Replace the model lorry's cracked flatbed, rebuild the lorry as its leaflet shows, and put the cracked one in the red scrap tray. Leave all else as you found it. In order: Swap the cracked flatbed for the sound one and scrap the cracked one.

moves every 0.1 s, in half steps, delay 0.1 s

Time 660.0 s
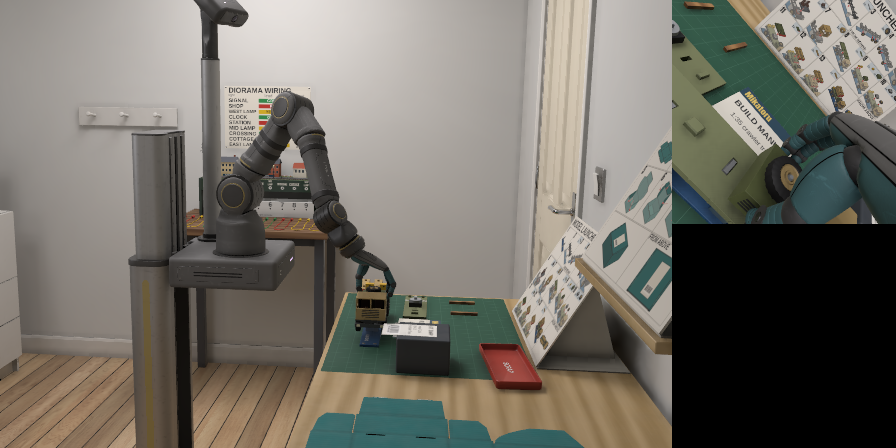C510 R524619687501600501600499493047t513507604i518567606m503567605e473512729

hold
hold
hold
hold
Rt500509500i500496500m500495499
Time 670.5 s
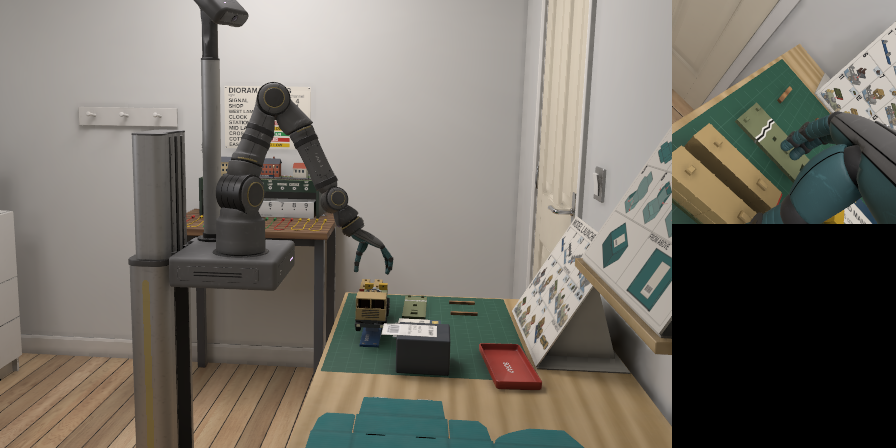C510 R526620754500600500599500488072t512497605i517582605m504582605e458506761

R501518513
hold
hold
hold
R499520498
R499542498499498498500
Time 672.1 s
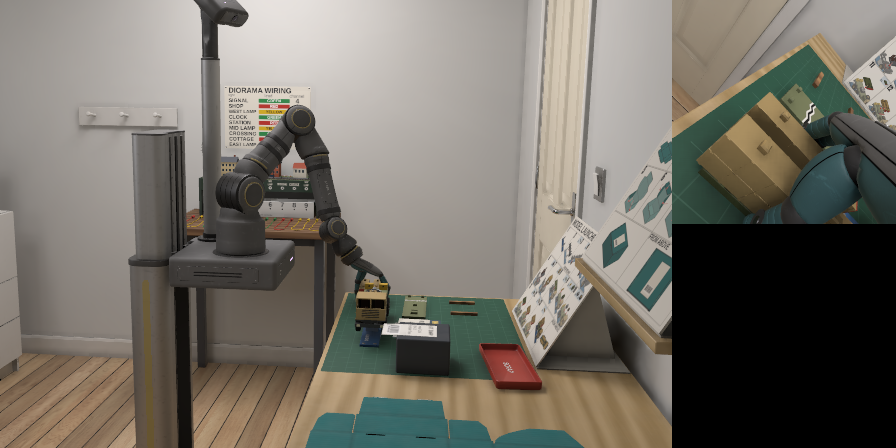C510 R526640757500600500599500489057t513503605i517573606m504572606e473522776

Rt500512500i500493500m500499499
R502500499m500497499
Rt501512500i500493500m500495500
hold
hold
R501484497
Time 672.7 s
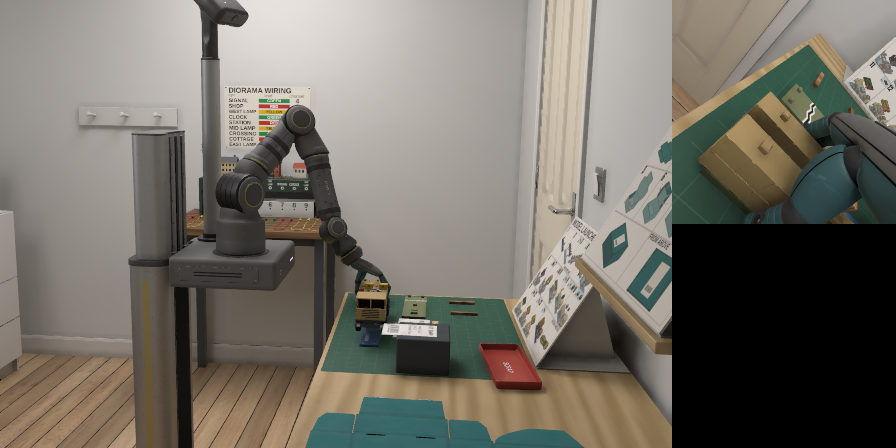C510 R526640757500600500599500489056t513505605i518573606m504573605e473522776

R501464497
R501434493
R499414483
R498402457
R499404430
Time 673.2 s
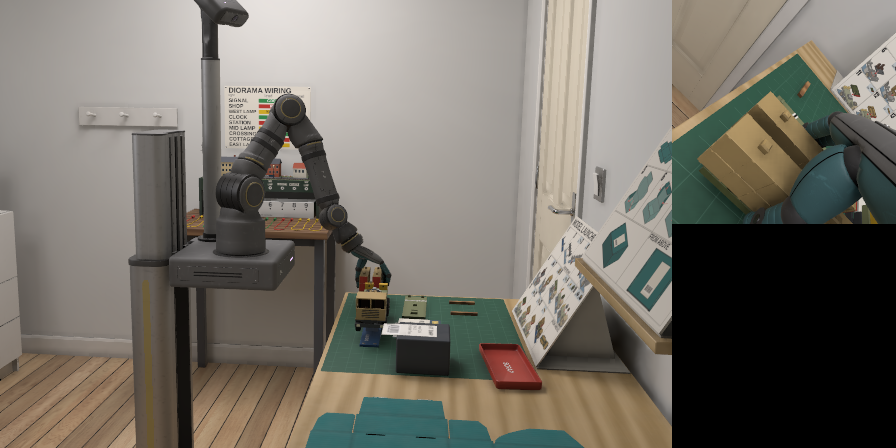C510 R526628755501600500599499489055t513505605i518573606m504573605e467514771

R500420402
R500442384
R502464372
R502478368
R503488365
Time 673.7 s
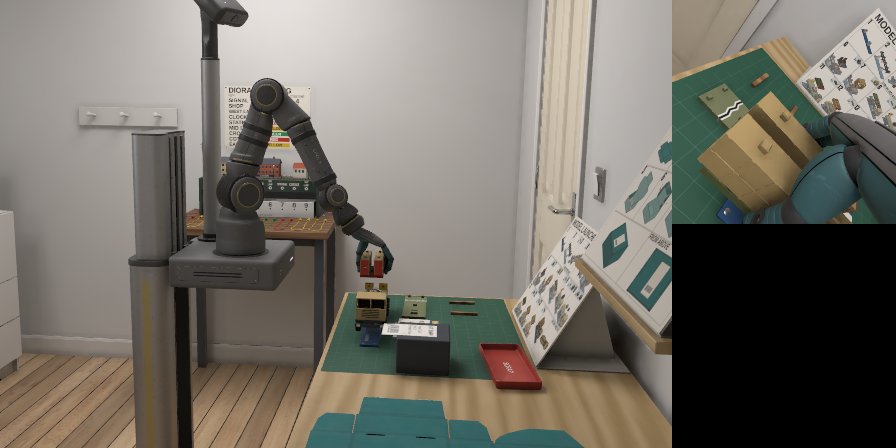C510 R526614733501600500599499489055t513505605i518573606m504573605e457504748

R501496370e528510465
R497508392
R497516420
R497514455
R499508478
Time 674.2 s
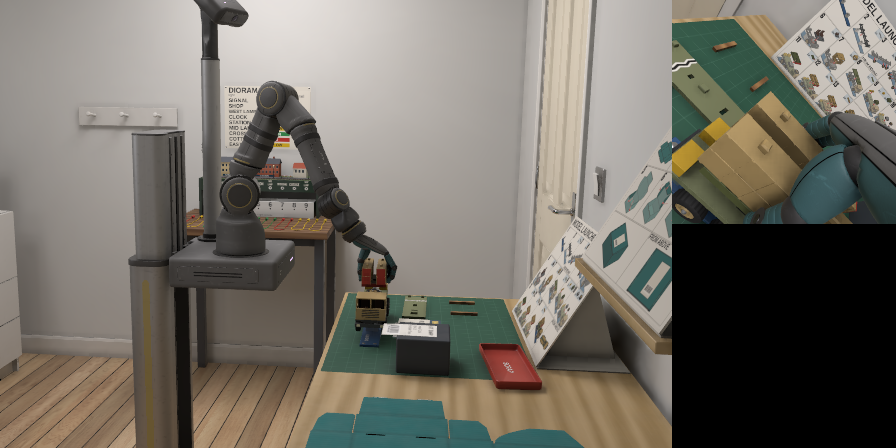C510 R526615710500600500599500489055t513505605i518573606m504573605e463505740

hold
hold
hold
Rt499511500
hold
R503500501
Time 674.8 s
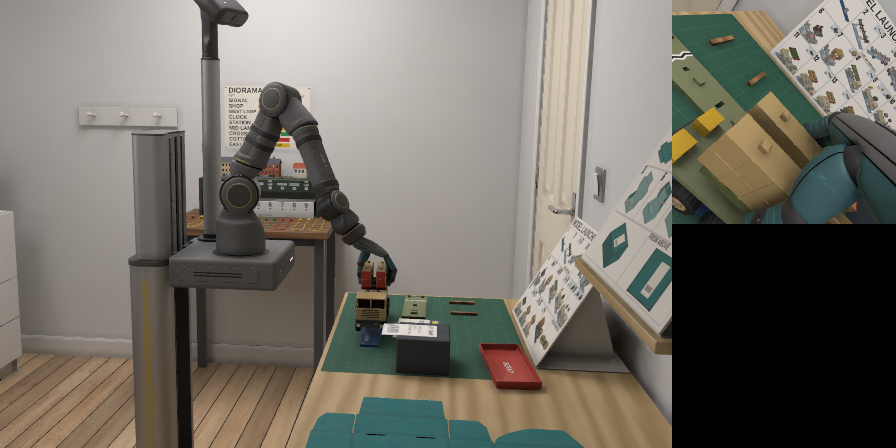C510 R526616708500600500599500489055t513505605i518573606m504573605e465506740

hold
hold
R502498499
hold
hold
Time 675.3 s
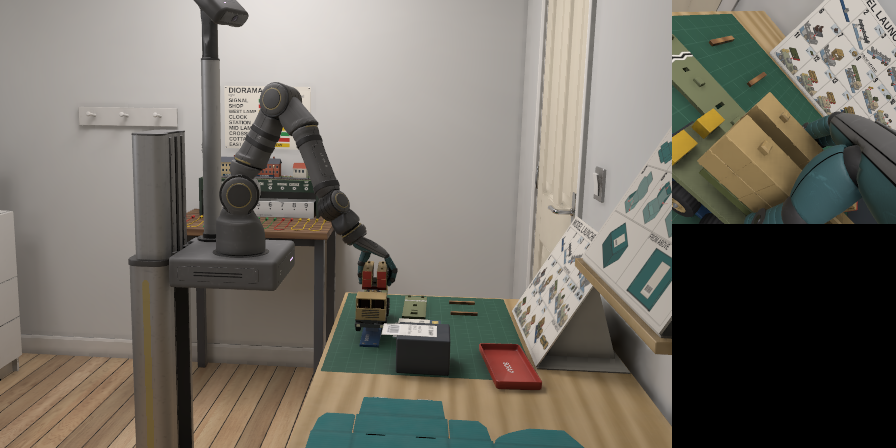C510 R526616709500600500599500489055t512504605i518572606m504573605e465506740

R500502500
R500504500502500499500
R500510500t501512500
R500512500
R499514498
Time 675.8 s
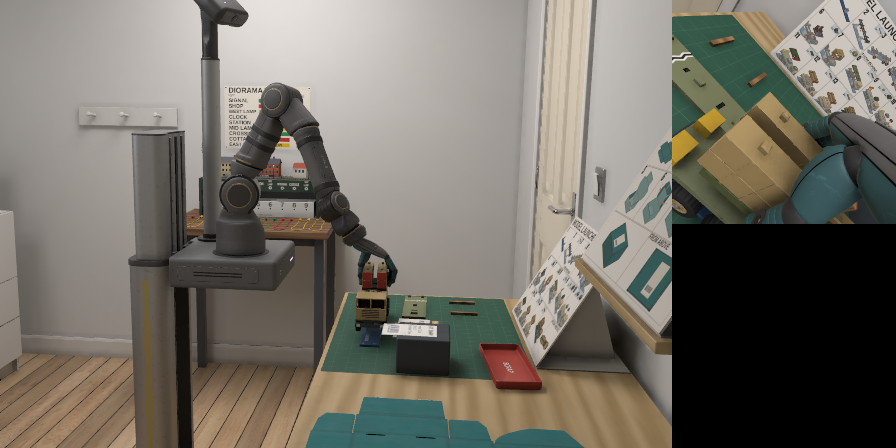C510 R526617709501600501599499489055t512505605i518573606m504573605e465507740

R500514500
hold
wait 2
Rt501509500i500495500m500497500
Rt500503500i500498500m500499500
Rt500499500i500501500m500501500
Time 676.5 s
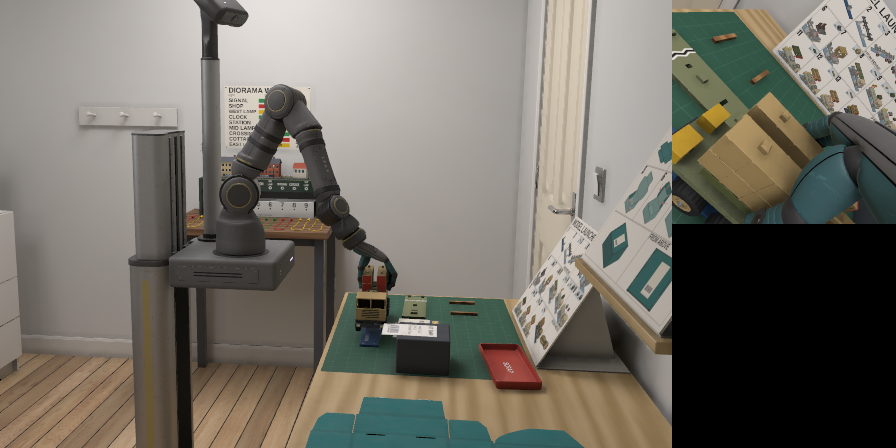C510 R526619709501600501599499489056t512504605i518573606m504573605e468508740

Rt500499500i500501500m500501500
Rt500498500i500502500m500502500
Rt500498500i500503500m500503500
Rt500495500i500506500m500506500
hold
hold
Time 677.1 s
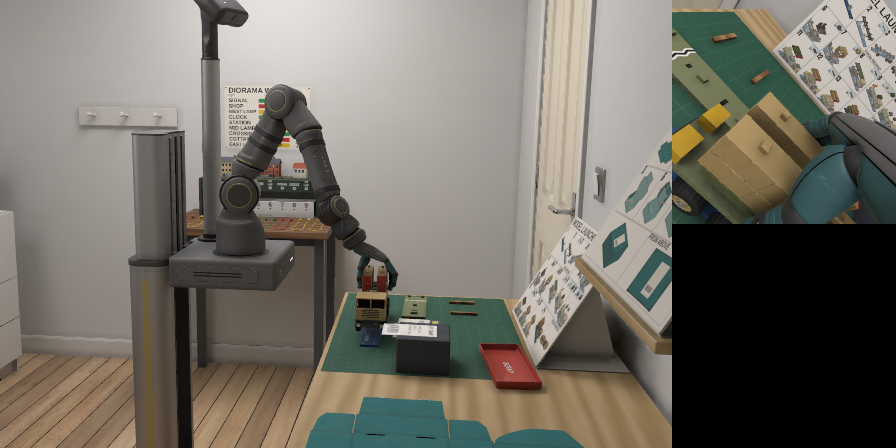C510 R526619709501600501599499489064t512500605i518577606m504577606e468508740

R502472499t501499500
R503446501t501498500i500501500m500502500
R512416512t501499500
R524410524i500501500m500501500
R546430543t500501500
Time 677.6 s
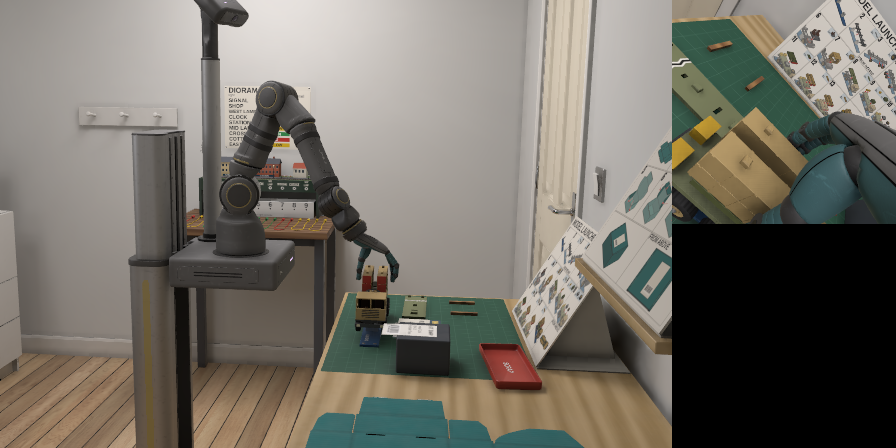C510 R526612709501600501599499489072t513496605i518581605m504582606e460505739

R563462562498502501500
R579490578
R588504590500504500500
R588510590
R582516586500504500500
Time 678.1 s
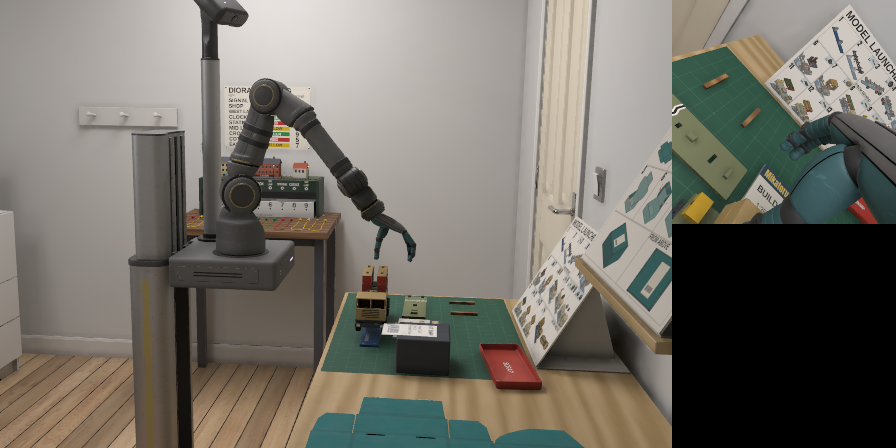C510 R540603723500600500599500488072t513497605i518582605m504582606e459504744

R568538573
R553560555
R532574532
R515570515501502502500e546524418
R507560506502502499500e536522399
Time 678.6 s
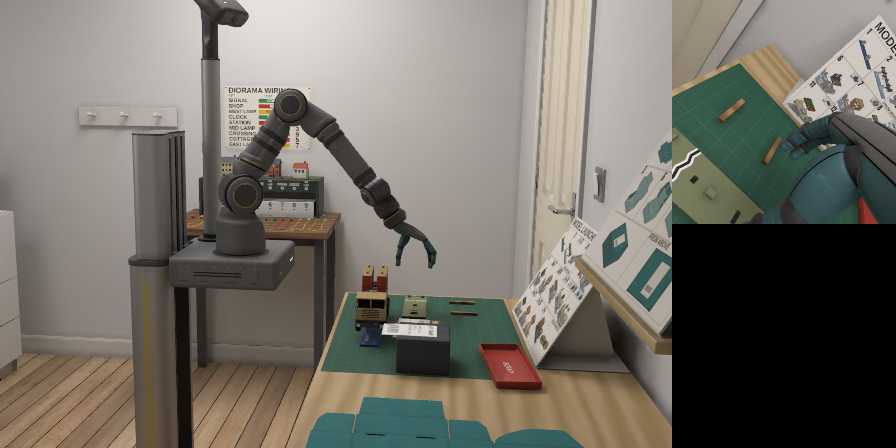C510 R554613738500600499599500487072t513497605i518582605m504582606e473511751

R506552504e531528407
R509552505e532534424
R506558504
R503552501
R502532499
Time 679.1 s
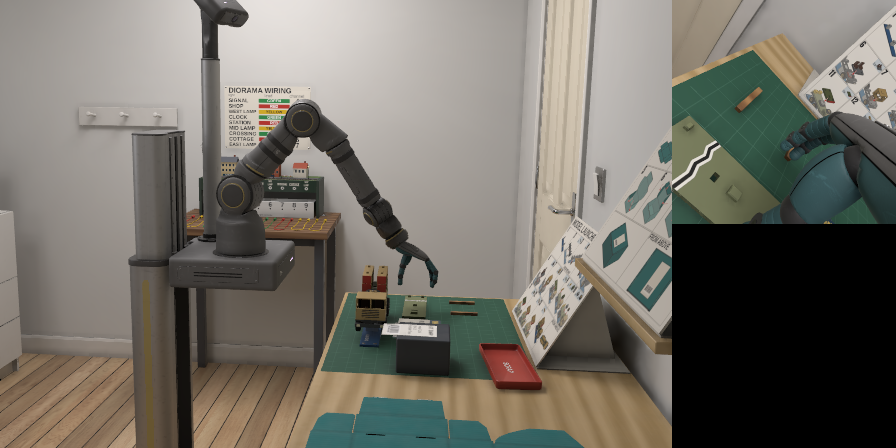C510 R555626739500600500599500486072t513497605i518582605m504582606e480517733

hold
hold
hold
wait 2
R497500499
hold
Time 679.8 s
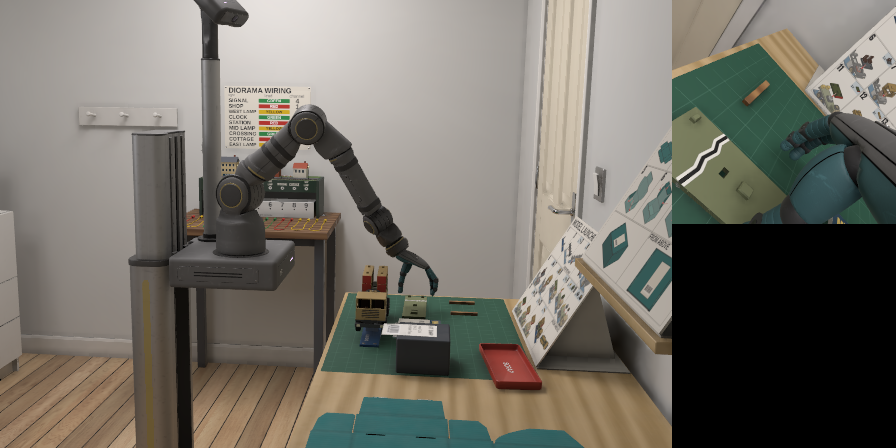C510 R555630739500600500599500486072t513497605i518582605m504582606e483520729

hold
hold
R500524500
R498546501
R498558501
R499550498t500502500i500498500m500498500
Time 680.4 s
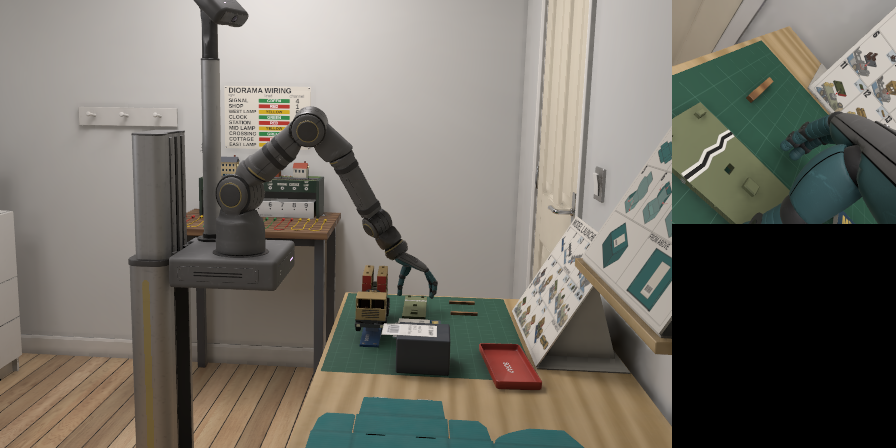C510 R555633739500600500599500486072t513497605i518582605m504582606e484523727

R499532498t500508500i500492500m500492500
R499516498t500512500i500489500m500489500
R500504500t500511500i500489500m500488500
Rt500503500i500498500m500488500
Rt500503500m500500499
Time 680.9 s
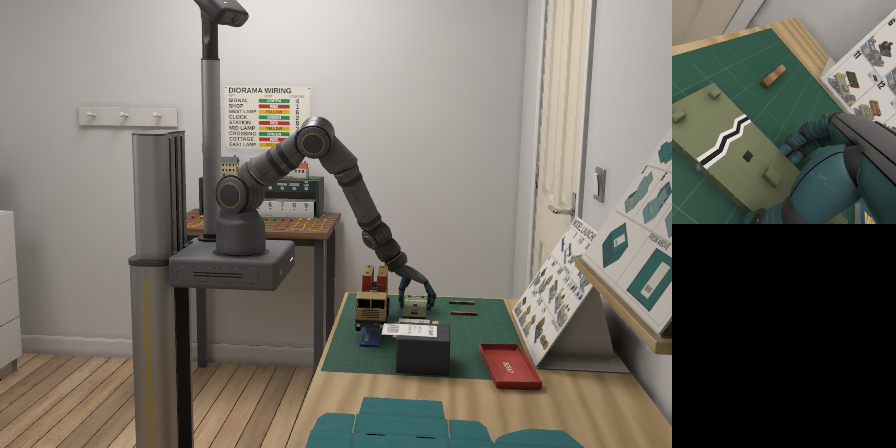C510 R555640739500600500599500486056t513505605i518573605m504574606e488528723

Rt500510500i500496500m500500499
Rt500516500i500493500m500499500
Ri500492500m500497500
Rt500515499i500491500m500495500
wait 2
R501488497
R501472493
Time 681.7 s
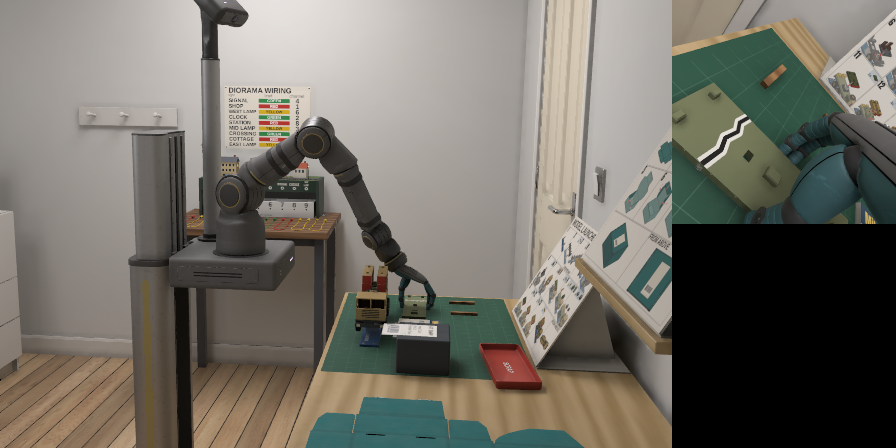C510 R555640739500600500599500486055t513506605i518573606m503574605e488528723

R510460474501498497500
R520456447499498494500
R532462415498496490500
R539466397499494487500
R541472387499494487500
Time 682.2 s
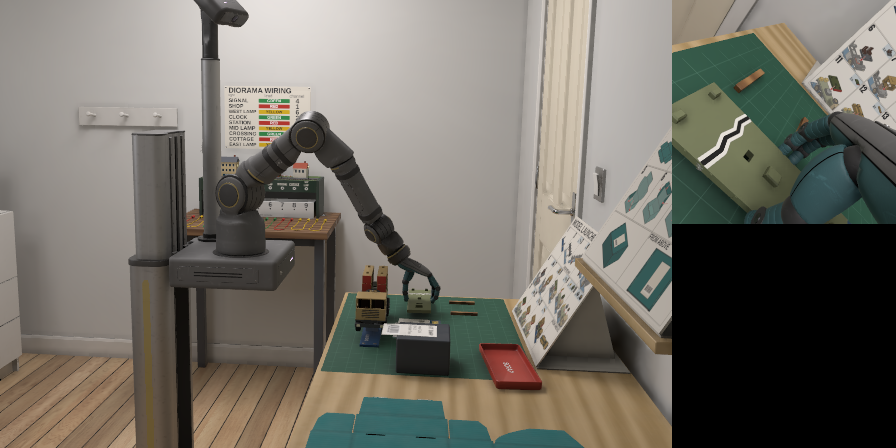C510 R558633732503600500599497487055t513506605i518573606m503574605e484525721

R543474382499494487500e473530420
R543476382499494487500e473538420
R544478379498494486500e472544423
R543478382500494485500e478546437
R543478386500494485500
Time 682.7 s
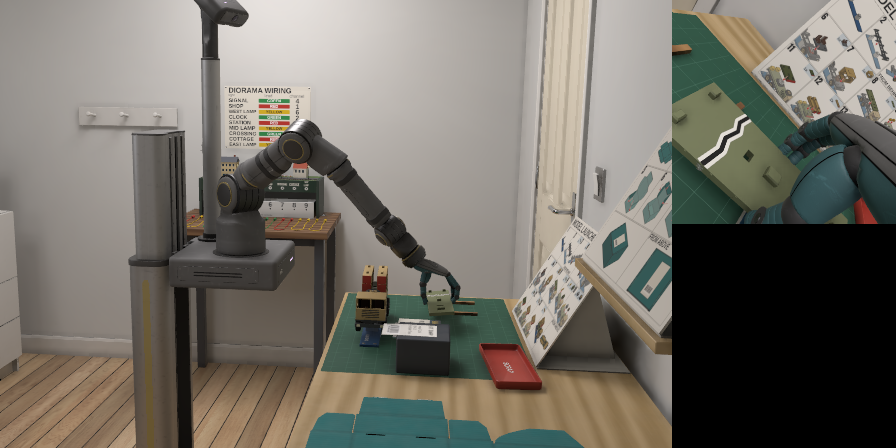C510 R567628707512599499599488492055t513506605i518573606m503574605e478531705

R535480403500496489500
R528484426499496492500
R516490458499498494500t502514499
R507496481
R502498495
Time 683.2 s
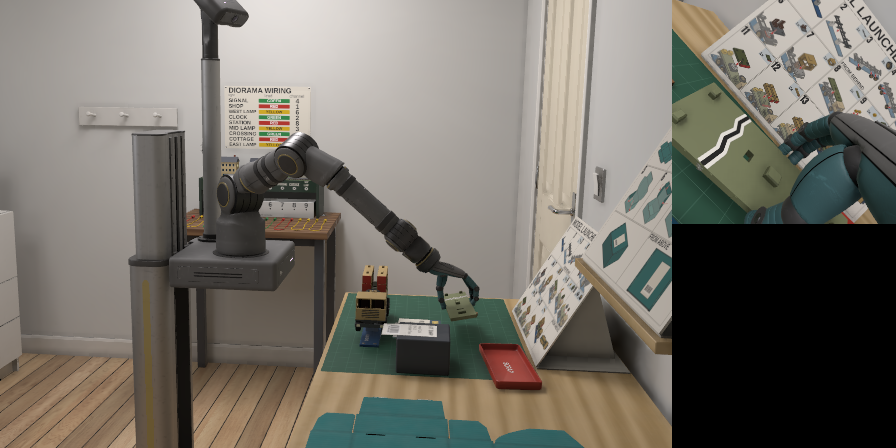C510 R575624688520598499598480496055t513506605i518573606m503574605e477538699

hold
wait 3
R501500502
hold
hold
Rt499514499 B501497500
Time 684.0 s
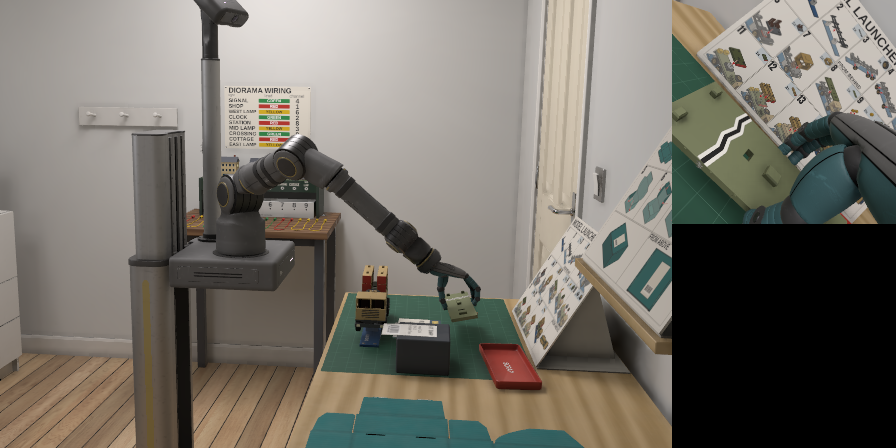C510 R575624687521598499598479496055t514506605i518573606m503574605e477539698

B505489500
B510477500
B515464500
B520453501
R501500497 B524444501
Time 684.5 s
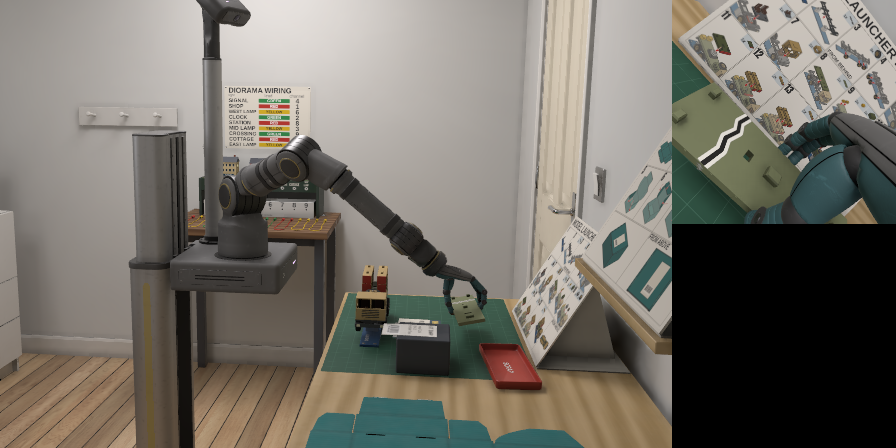C510 R578624677521598499598479496055t513506605i518573606m503574605e479539690

B526439501
B527436501
B527437501
B526440500
B523446500
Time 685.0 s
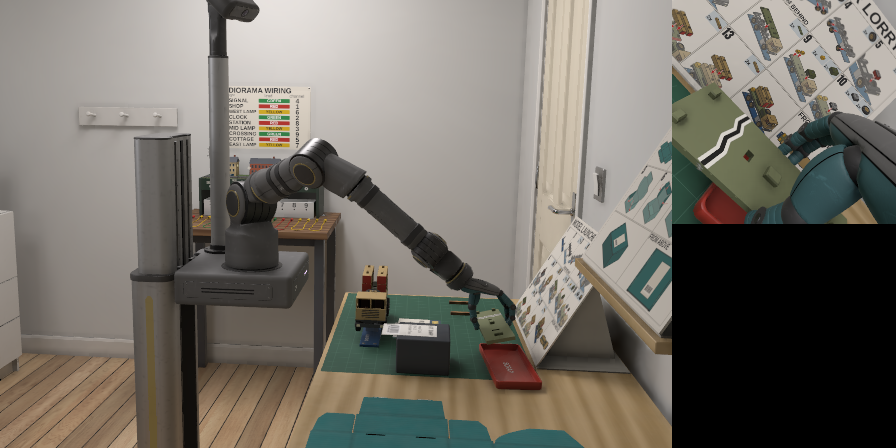C510 R588624646521598499598479496055t513506605i518573606m503574605e488539659

B519455500
B514466501
Rt502514499i499490499 B509479501
hold
hold
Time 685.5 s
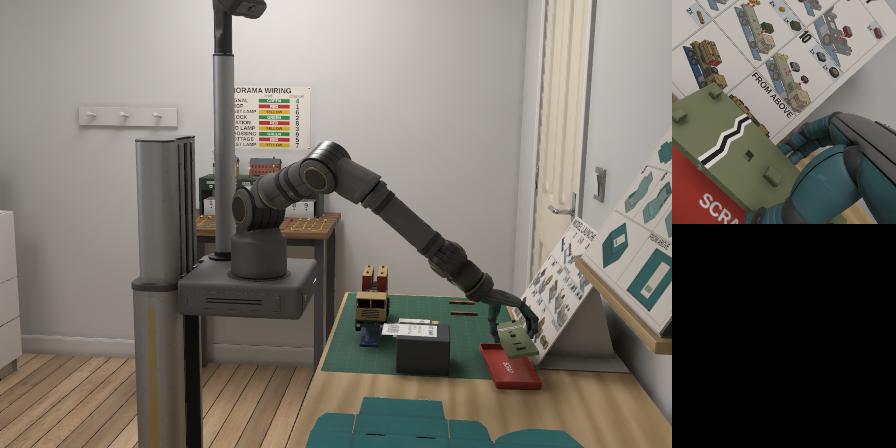C510 R594624627521598500598479496055t513506605i518573605m503574605e495539638

hold
hold
hold
hold
Rt500514499i500491500
hold
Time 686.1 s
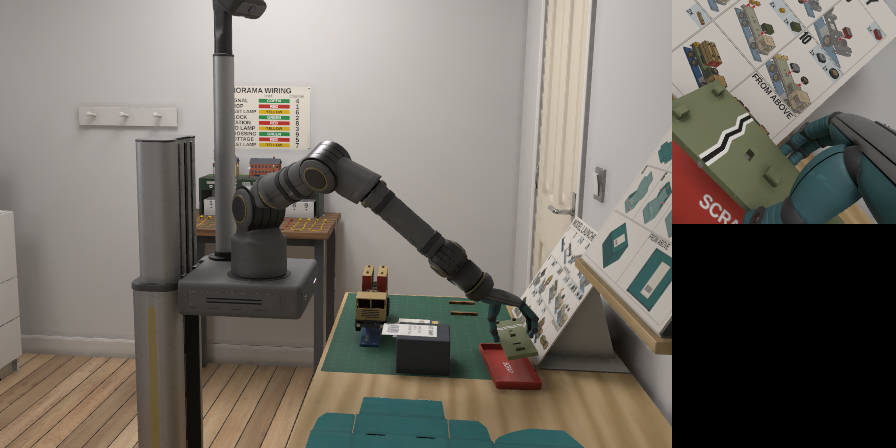C510 R593624628521598499598479496055t514505605i517573605m503574605e495539638

hold
R500514500
R497528499
R497538499
R497536497
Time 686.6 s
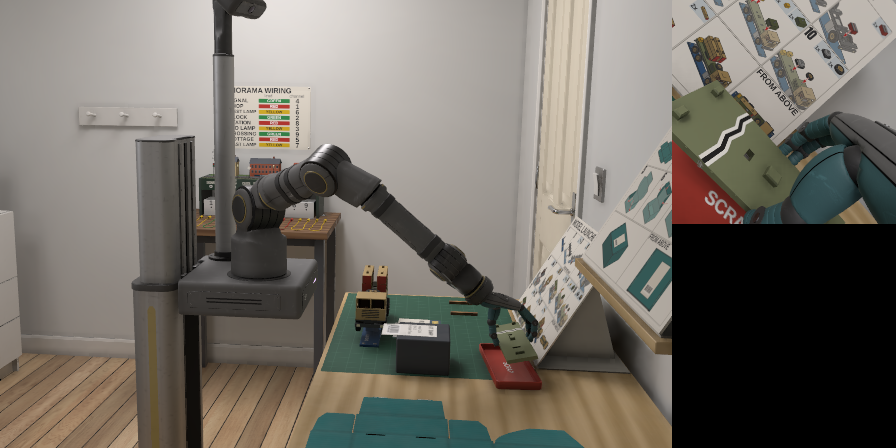C510 R593627628521598500598479496055t514506605i518573605m503574605e495540637

R499524498
Rt499514499m501495499
R500502500
hold
hold
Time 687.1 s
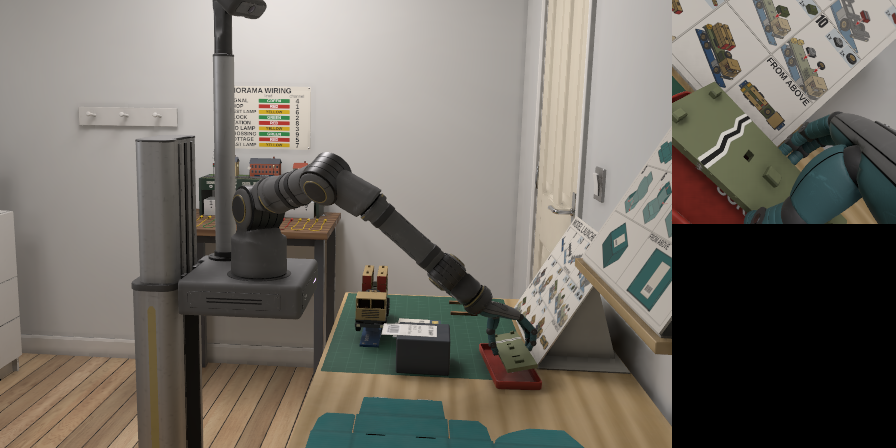C510 R593631627521598499598479496055t513506605i518573605m504574605e495544635

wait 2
R500504500498502501500
R500512500496502500500
R500522500
R500526500
R502526499500502500500
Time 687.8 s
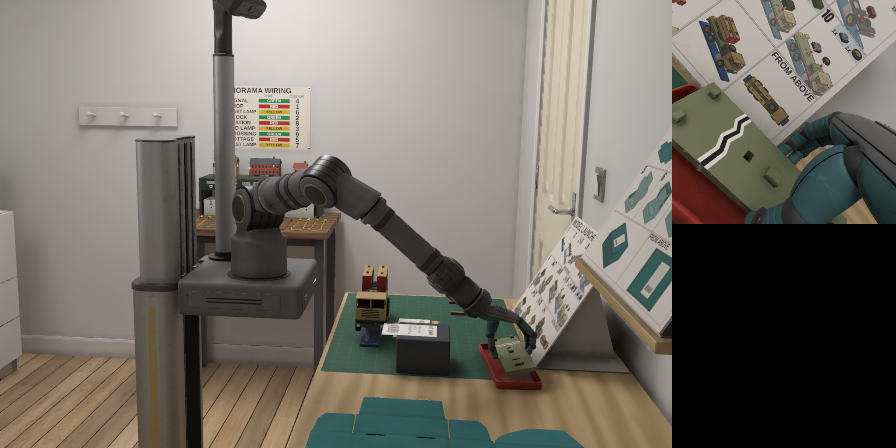C510 R593633627521598497598479496055t512506604i518573605m504574605e495546634

R502522499
R500516500
hold
hold
Rt502514499m500495500
hold
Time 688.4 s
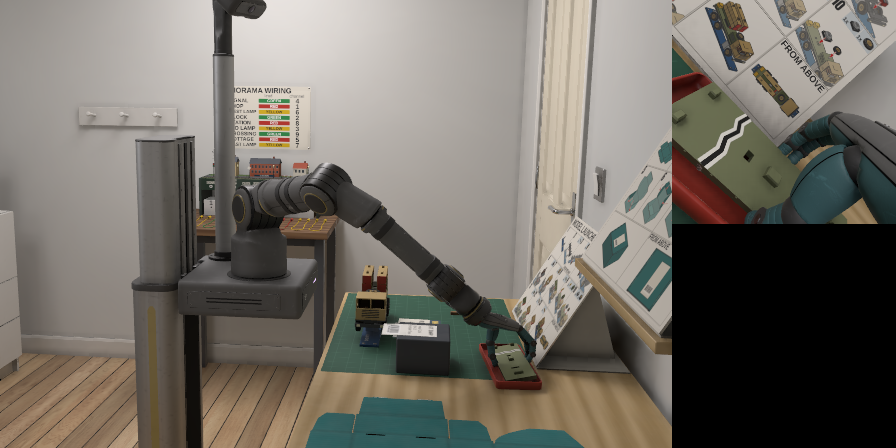C510 R593637627521598497598479495055t512506604i518573605m504574605e495549633

Rt501510500i499493500m500496500
Rt500503500i500497500m500498500
R500498500t500499500i500501500m500500499
Rt500499500m500501500
Rt500498500i500502500m500502500
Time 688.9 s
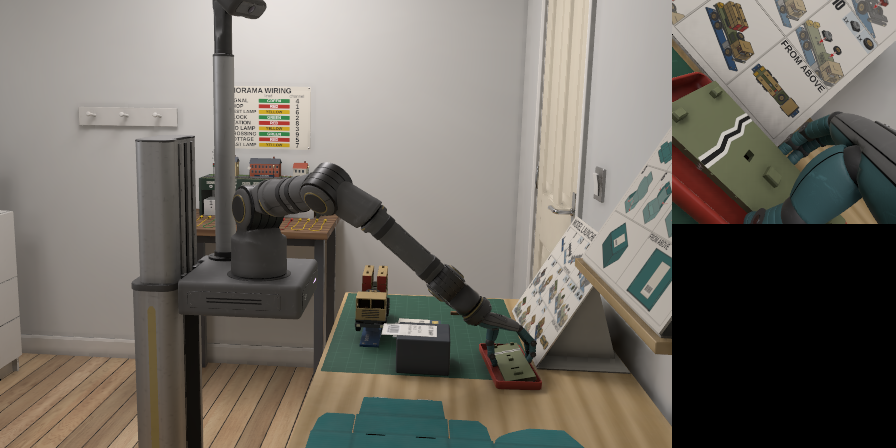C510 R593637627521598497598479495058t513504604i518575605m504575605e495549633

Rt500498500i500502500m500503500
Rt500497500i500503500m500503500
Rm500501500
R500496500
R500476500
R498450501t500497500i500502500m500502500
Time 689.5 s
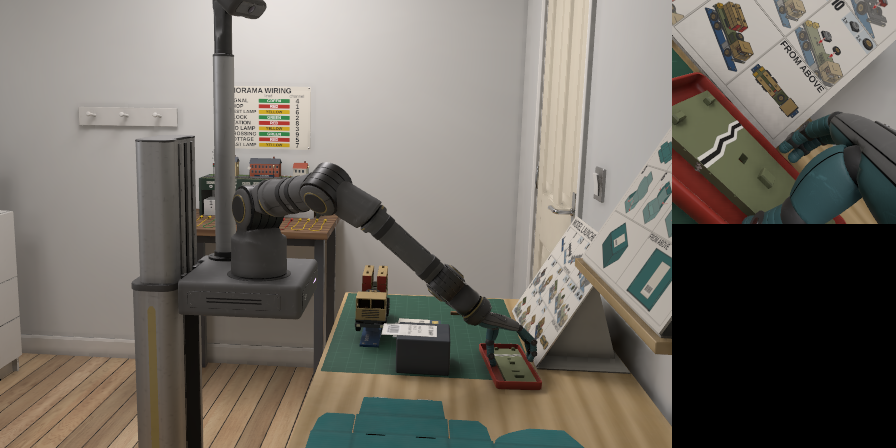C510 R593637627521598497598479495064t513501604i518578605m504578605e495549633

R488420507500500504500t500492500i500508500m500508500
R475402518500498511500t500491499i500506500m500510500
R460390524501498517500i500506499
R451380528503500521500
R446376531503502523500
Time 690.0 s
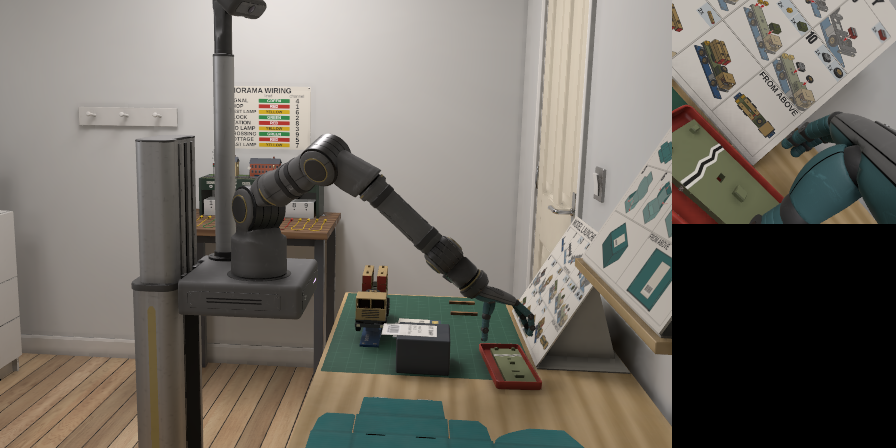C510 R589621629516599497599484496080t513493604i518585605m504587605e495532643

R446376531503502523500i500501500
R450394526504502518500
R461418520503500516500
R475452513
R490478507
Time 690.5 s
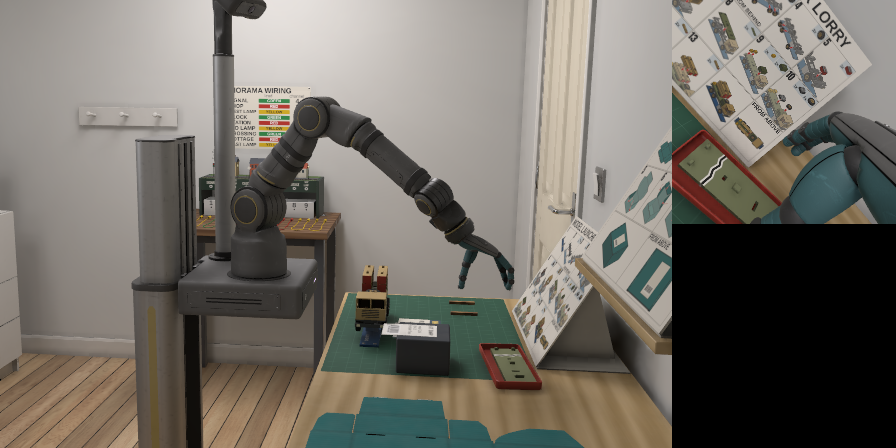C510 R578597635503600500600497495080t513492603i518588605m504588605e490513665

R498494501
hold
hold
hold
hold
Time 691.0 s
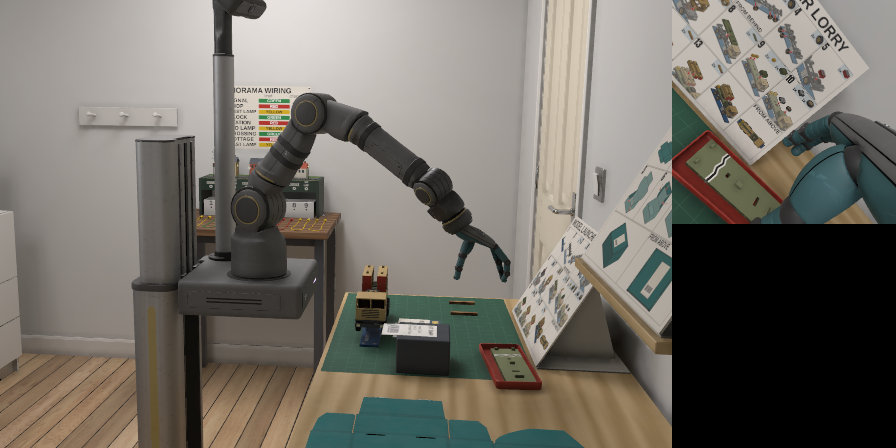C510 R577595636500600500600500495080t513492603i518588605m504588605e489512667

hold
hold
hold
hold
hold
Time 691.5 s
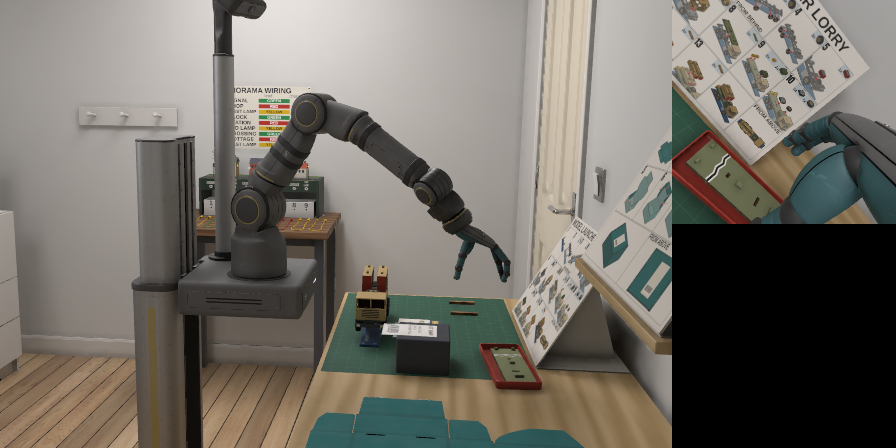C510 R577595636500600500600500495080t513492603i518588605m504588605e489512667

done
